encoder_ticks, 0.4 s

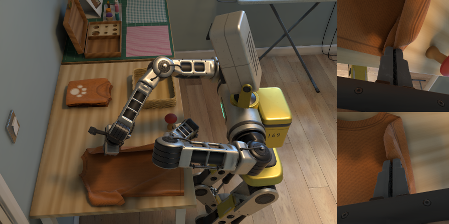R joints 107 -8 -126 62 -85 76 65, 568 -23 106, 36 -36 -86, -3 -93 37, 3. L joints 109 8 -119 130 -120 46 149, 274 -61 56, 17 -39 -91, 19 -89 42, 2. Torso joints 378. Base. Camera 381 918 1271, -5 -69 -72, -100 7 0
3267,1960,616,2756,1077,2916,2782,3,3283,2135,694,3526,684,2569,3743,2,378,0,0,2048

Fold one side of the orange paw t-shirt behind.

3176,1899,670,2672,956,2980,2818,5,3205,2180,707,3564,564,2645,3854,5,378,0,0,2048
